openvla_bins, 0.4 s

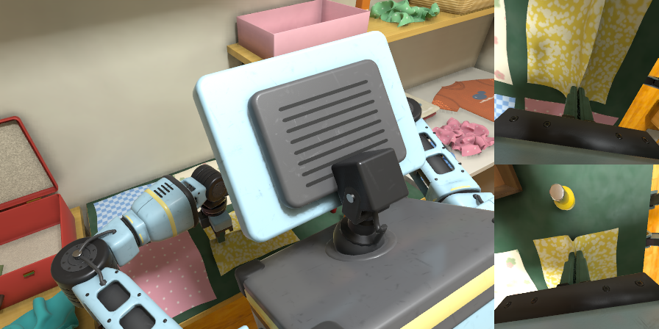R 88 140 951, 5 77 64, 46 55 -70, 2. L -76 203 891, 7 77 64, 45 55 -70, 2. Base. Camera 762, -7 -78 -63

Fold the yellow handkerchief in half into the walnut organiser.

120 98 119 146 121 135 0 119 98 120 146 121 135 0 128 128 128
